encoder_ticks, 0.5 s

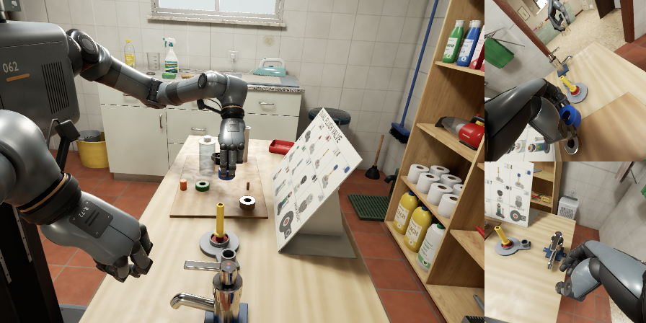R joints 58 121 -79 129 -74 33 -149, 409 -280 189, -16 36 -92, 97 -12 -21, 22, tips 17 28 124, 25 66 125, 6 66 125, -13 40 67. L joints 29 52 -27 115 82 -76 -31, 517 134 143, 1 1 -100, -18 98 1, 38, tips 17 -18 123, 26 -73 125, 6 -72 124, -13 -41 58. Torso joints 667. Base. Camera 601 -622 520, -5 91 -42, 100 8 5
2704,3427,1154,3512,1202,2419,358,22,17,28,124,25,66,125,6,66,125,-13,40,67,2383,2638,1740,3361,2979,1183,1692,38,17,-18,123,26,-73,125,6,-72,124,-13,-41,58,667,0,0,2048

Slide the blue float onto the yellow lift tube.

2704,3427,1154,3513,1203,2419,357,22,17,28,124,26,67,125,6,66,125,-13,40,67,2522,2499,1623,3332,2891,1178,1825,23,18,-31,121,25,-65,123,6,-65,122,-13,-42,56,667,0,0,2048
